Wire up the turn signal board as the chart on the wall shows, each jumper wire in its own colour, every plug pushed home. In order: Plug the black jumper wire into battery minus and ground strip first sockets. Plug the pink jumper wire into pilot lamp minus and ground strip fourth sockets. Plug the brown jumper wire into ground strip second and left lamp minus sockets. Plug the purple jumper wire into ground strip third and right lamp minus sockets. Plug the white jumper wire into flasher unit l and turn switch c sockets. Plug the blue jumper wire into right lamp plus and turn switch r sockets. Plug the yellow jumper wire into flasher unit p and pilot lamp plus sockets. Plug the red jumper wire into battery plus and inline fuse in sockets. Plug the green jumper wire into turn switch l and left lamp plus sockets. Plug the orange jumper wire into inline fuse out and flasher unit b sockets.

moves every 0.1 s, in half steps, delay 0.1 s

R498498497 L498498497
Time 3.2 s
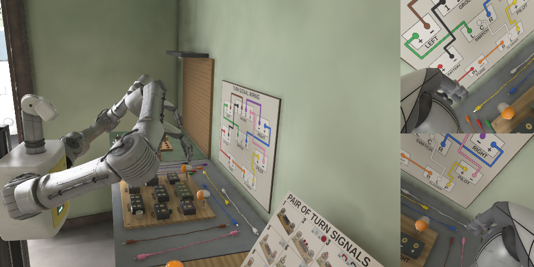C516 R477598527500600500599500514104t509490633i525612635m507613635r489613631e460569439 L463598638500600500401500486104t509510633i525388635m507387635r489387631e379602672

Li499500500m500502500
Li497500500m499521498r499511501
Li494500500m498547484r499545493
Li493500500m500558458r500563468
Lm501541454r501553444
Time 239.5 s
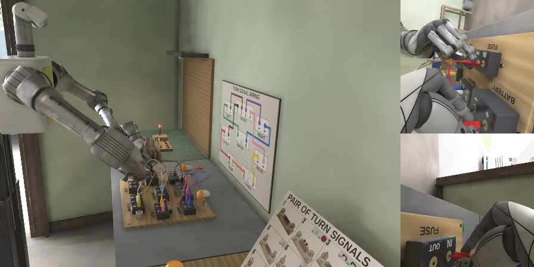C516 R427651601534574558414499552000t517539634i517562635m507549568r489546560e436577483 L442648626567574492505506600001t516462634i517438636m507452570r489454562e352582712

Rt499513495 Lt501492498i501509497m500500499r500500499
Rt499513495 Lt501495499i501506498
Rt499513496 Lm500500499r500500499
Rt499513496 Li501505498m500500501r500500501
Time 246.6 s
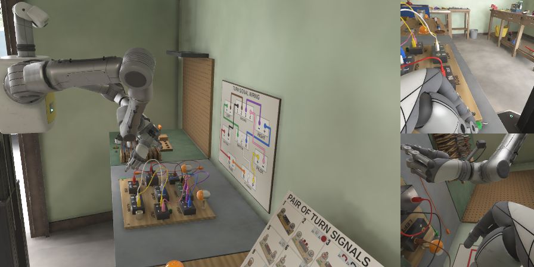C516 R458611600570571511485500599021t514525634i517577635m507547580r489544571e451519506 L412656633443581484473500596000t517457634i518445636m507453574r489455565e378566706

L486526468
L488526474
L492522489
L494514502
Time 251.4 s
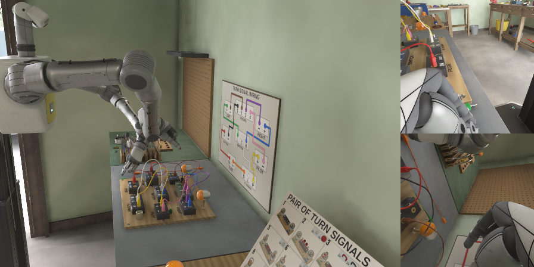C516 R478612604570571512483500599021t514525634i517577635m507547580r489544571e451520506 L406662641448584486474500596000t517458634i519446635m507452577r489456568e371567710

L527476517498500511500t500503499i499493501m500500501r500500501e527496485
L545476514496500515500t499509500i498484502m500500504r500501503e537508473
L551482512495500516500t498511500i497479502r500501504e543516464
L539490509497500512500t499508500i498486500
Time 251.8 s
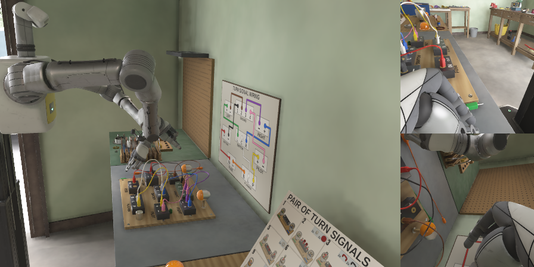C516 R478612604570571512483500599021t514525634i517577635m507547580r489544571e451520506 L414658644441579483473500596006t516466634i517435638m507453579r489457570e377567706

L518496504i499495498
hold
R496496498 L496498498500500500500
Lt500499501
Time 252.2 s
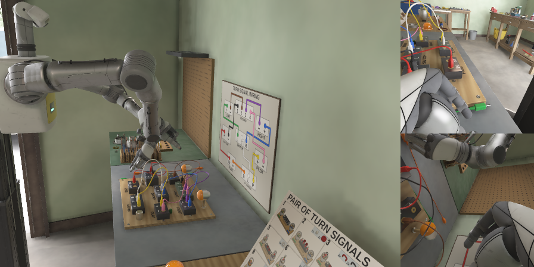C516 R478612604570571512483500599021t514525634i517577635m507547580r489544571e451520506 L416657645439577483473500596012t515469634i516430636m507452580r489457572e379568704

R496498498500498500500 L498496494
R492500496500494500500 L496494488500500497500t500499500
R487500492500492500500 L490492480502500493500
R483498490500490500500 L485490473503500490500
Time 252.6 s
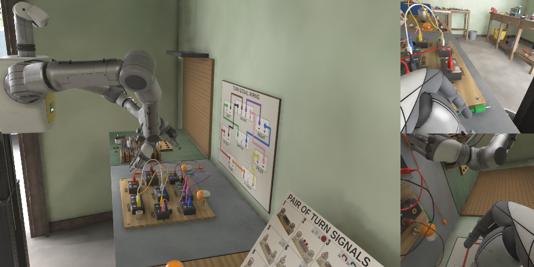C516 R477612604569571514480500598021t514525634i517577635m507547580r489544571e451521504 L415657643440578483473500596011t515468634i516430636m507452580r489457572e378567705

R480496490500488500500 L483490470503502490500t500496500i500504500
R480498490500488500500 L485490469501500492500i501505500
R482500493500490500500 L487490472502500493500t501496500i501506500
R486500495500490500500 L489492475501500494500t501496500i501506500
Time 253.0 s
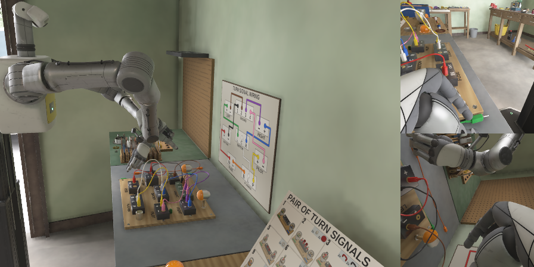C516 R473612603568571519472500596021t514525634i517577635m507547580r489544571e450522500 L413655637445582485474500597005t516465634i517435636m507452580r489457572e377564707

R489498495 L493494483499500496500t500496500i500505500
R495498496 L494496492500500497500t500496500i500506500
Lt501496500i501506499
Lt501496500i501505499
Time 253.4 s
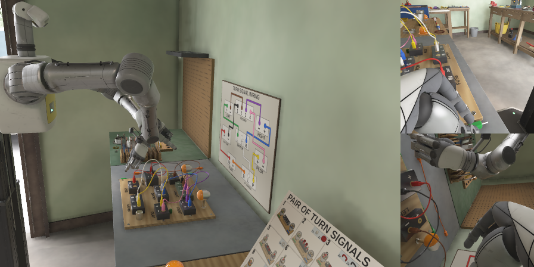C516 R472612602567571521470500595021t514525634i517577635m507547580r489544571e450522499 L412655635447583486474500597000t517460634i518442636m507452580r489457572e377564708

Lt501496500
L496502495t501496500i500502500
L493510488t500499499
L489518478t501492497i501509497m500501499r500500498e511514487
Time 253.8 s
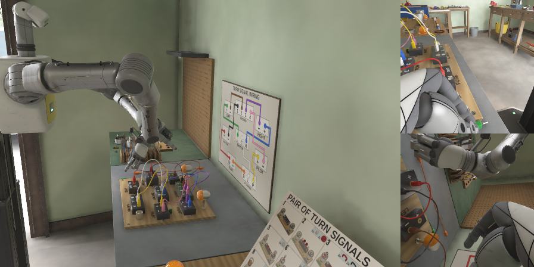C516 R472612602567571521470500595021t514525634i517577635m507547580r489544571e450523499 L412656634447583485474500597000t517457635i518443636m507452580r489457572e377564707

L486524471500502500500t501491497i502510496m500500496r500500497e513520483
L487526472t501492498i502508497r500500497e514520482
L490524483t500495499i500504499m500500497r500500497
L495518496t501496499i500504499m500500497r500500497
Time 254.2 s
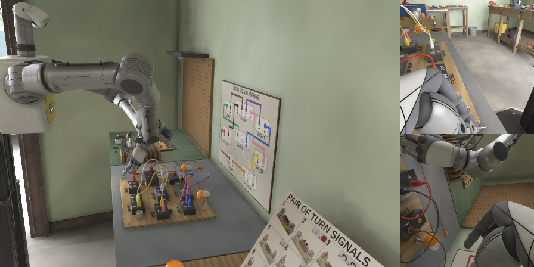C516 R472612602567571521470500595021t514525634i517577635m507547580r489544571e450523499 L409661629446583486475500597000t517456634i518444636m507453576r489457568e379568705

L495510506m500500497
L491504519r500499498
L488500531t501496499
L487500539
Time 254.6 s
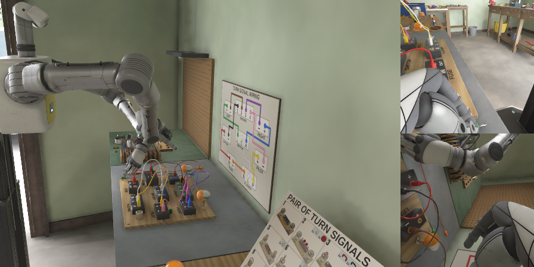C516 R472612602567571521470500595021t514525634i517577635m507547580r489544571e450523499 L408663633446583486475500597000t517457634i518445636m507453573r489456565e376568706

L486498542t501493497i501507497m500500501
L488496538t503485494i503515494m500500499
L490490530t503486495m500500497r500499498
L504484522501500504500t501488496i502512495m500500498e506490501
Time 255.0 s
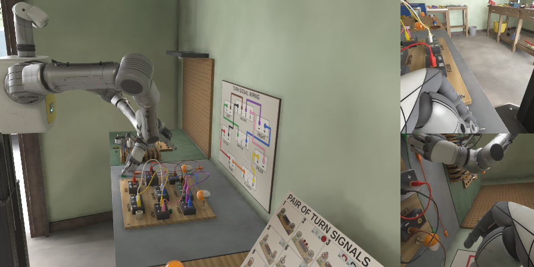C516 R472612602567571521470500595021t514525634i517577635m507547580r489544571e450523499 L406662641447583486475500597000t518456634i520445636m507452572r489455565e372567709

L526478515498500511500t500498498i499503498m500500503r500500502e524496485
L545478511496500515500t498508500i497491500m500500507r500501506e540504470
L553482511495500516500t498512500i498486500m500500508r500501506
L540490508497500512500t498510501i497487500r500501505
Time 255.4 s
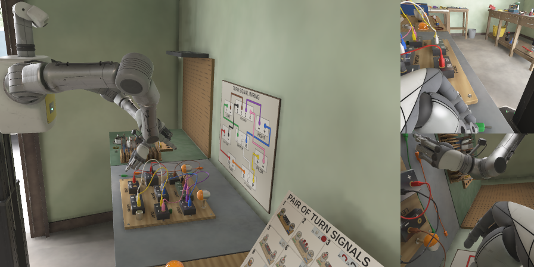C516 R472612602567571521470500595021t514525634i517577635m507547580r489544571e450523499 L414658644439578483474501597001t516462634i518438635m507453578r489456569e378567705

L518494504
hold
hold
hold
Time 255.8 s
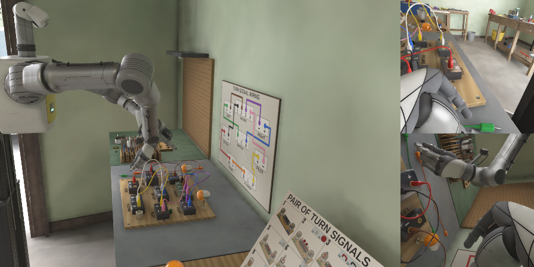C516 R472612602567571521470500595021t514525634i517577635m507547580r489544571e450522499 L416657645437576483474500597010t515468634i516431635m507453580r489456571e380568704

L494502495500504500500
L489506488500510500500
L480510480501520502500
L477514475501528502500
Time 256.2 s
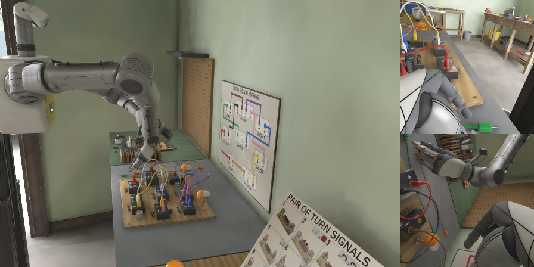C516 R472612602567571521470500595021t514525634i517577635m507547580r489544571e450523499 L414659643436576488482500598010t515468634i516431635m507453580r489456571e381569702

L474516475500530500500
L475518476502526499500
L480518483502518499500
L486518491500510500500t500498500i500500501
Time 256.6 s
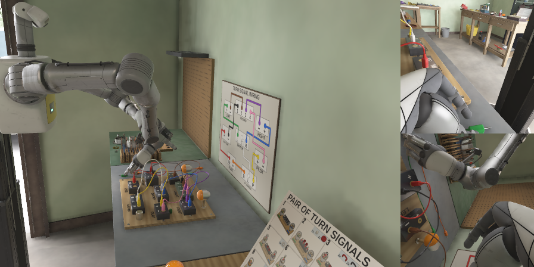C516 R472612602567571521470500595021t514525634i517577635m507547580r489544571e450522499 L410663639435576500500500600010t515468634i516431635m507452580r489456571e385573697

L489516495t501494500i500503500
L492510499i501505500
L494504499t501495500i501506500
Lt501495500i501505500
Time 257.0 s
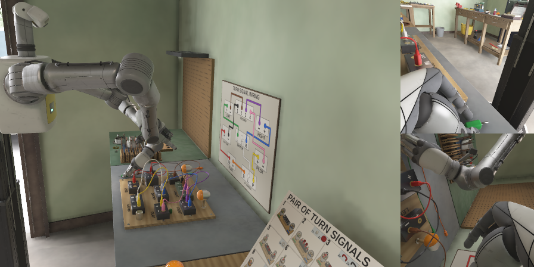C516 R472612602567571521470500595021t514525634i517577635m507547580r489544571e450522499 L409665639435576501501500600003t516463634i517435636m507453580r489456571e385574696

Lt501495500i500505500
Lt500498499i500502499
Lt501491497i501508497m500500499r500500499
L497494500t502484494i503515494m500500496r500500497e508494497
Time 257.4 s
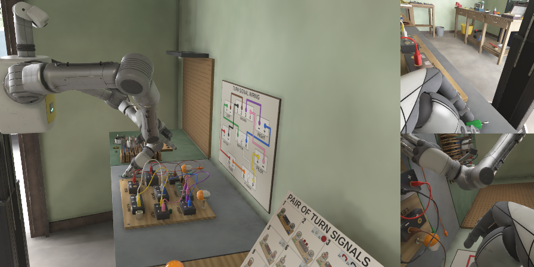C516 R472612602567571521470500595021t514525634i517577635m507547580r489544571e450523499 L409665639435576501501500600001t516463635i517438635m507453580r489456571e385574696

L500484500t502479492i503519493
L506466498t502483494i503516494m500500497r500500497
R497498500 L510454500t501490497i502510497m500500497r500500497
R496498501 L520440500500500497500t500492498i501508497m500500497r500500497
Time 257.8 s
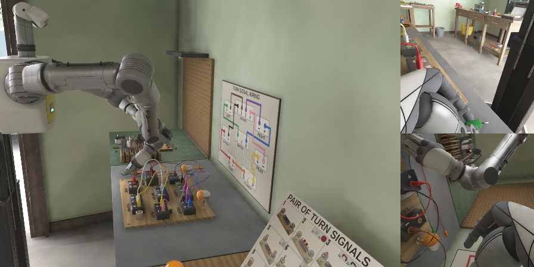C516 R472612602567571521470500595021t514525634i517577635m507547580r489544571e450523499 L410659639435576501501500600000t517461634i518438635m507452576r489456567e386570697

R495500504t500501500i499499500 L530430503499500496500t500492498m500500497r500500497
R496500508t501504500i500495500 L544424505500498493500t501492497m500500497r500499497e515454507
R494500512i500495500 L556424509500496490500t501490497i502509497m500500497r500499497e518454501
R493500515 L568424512499494488500t500491497i501508497m500500497r500499497e520456497
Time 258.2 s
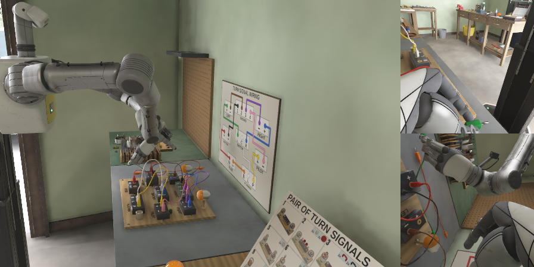C516 R472613604567571521470500595016t515528634i516573635m507547580r489544571e451523501 L419645640439579500500500600000t517462634i517438635m507452572r489456563e388560700

R492502516t501509498i501491498m500500498r500500498 L575426514501494487500t500491497m500500497
R492502516t500501500i500499500m499500501r500500501 L579424514502494486500t500491497m500500497r500499498
R493500518t500504499i500494499m499500500r500499500 L579424514501494484500t500491498m500499498
R493500518t499496501i499504501m500500501r500500501 L579424514501494484500t500491498r499498499e529464482
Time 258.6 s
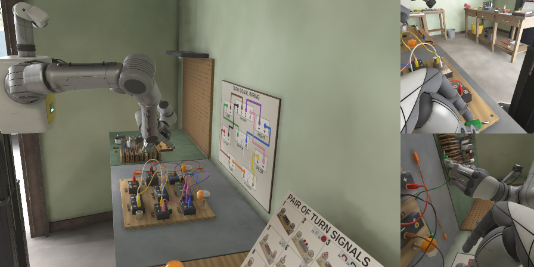C516 R471613608567571521470500595009t516532633i517569635m507547580r489544571e451523505 L436629643447585498495500600000t517461634i517438635m507452568r489454561e391552699

R490500517e505502526 L579426514501496484500t500490497i501509497e534462475
R490502517m500500501e503502525 L581424512501496484500t500491497e533464471
R492502516 L579426514501494484500t500490497e530466470
R492502516 L579426514501494484500t500490497
